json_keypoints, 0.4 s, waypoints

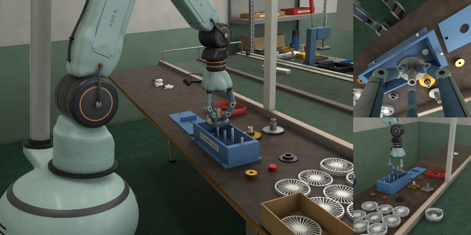R 377 10 99, 0 0 -100, 97 25 0, 20, tips 0 -18 146, 16 9 146, -15 9 146. Camera -306 -776 466, 53 78 -33, 82 -58 -7
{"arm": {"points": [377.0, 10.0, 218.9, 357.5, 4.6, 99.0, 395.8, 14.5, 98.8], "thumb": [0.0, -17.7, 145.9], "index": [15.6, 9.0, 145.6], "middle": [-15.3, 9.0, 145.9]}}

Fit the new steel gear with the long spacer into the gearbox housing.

{"arm": {"points": [376.3, 9.2, 208.0, 363.9, 6.0, 88.1, 387.7, 12.0, 87.9], "thumb": [0.0, -1.2, 137.6], "index": [-4.0, -1.8, 134.0], "middle": [3.9, -2.8, 133.6]}}
